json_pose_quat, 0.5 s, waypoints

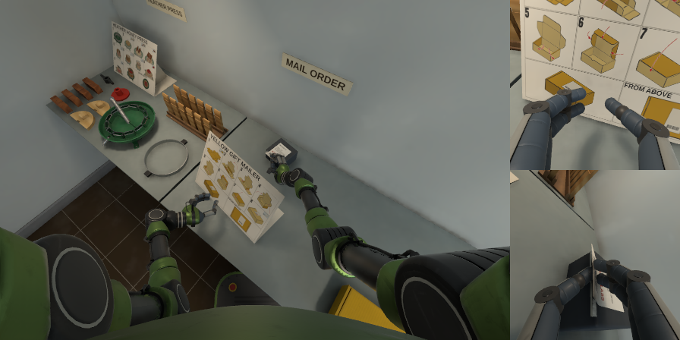R 684 -90 86, 92 28 -27, 37 -40 84, 0, tips 0 -8 145, 12 6 146, -12 8 147. L 464 189 91, 74 -50 -45, -56 -83 1, 26, tips 0 23 145, 12 -20 146, -12 -21 146. Base. Head 0 60. Camera 100 0 986, 50 0 -87, 0 -100 0
{"right": {"position": [0.684, -0.090, 0.086], "rotation": [0.224, 0.620, 0.499, 0.563], "gripper": 0.000, "thumb": [0.000, -0.008, 0.145], "index": [0.012, 0.006, 0.146], "middle": [-0.012, 0.008, 0.147]}, "left": {"position": [0.464, 0.189, 0.091], "rotation": [0.157, 0.816, -0.244, 0.499], "gripper": 0.026, "thumb": [0.000, 0.023, 0.145], "index": [0.012, -0.020, 0.146], "middle": [-0.012, -0.021, 0.146]}, "base": [0.000, 0.000, 0.000], "head": [-0.002, 1.048]}

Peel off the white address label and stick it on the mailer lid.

{"right": {"position": [0.684, -0.091, 0.088], "rotation": [0.223, 0.620, 0.498, 0.563], "thumb": [0.000, 0.004, 0.139], "index": [0.012, -0.003, 0.143], "middle": [-0.012, -0.002, 0.142]}, "left": {"gripper": 0.027, "index": [0.012, -0.021, 0.146]}}
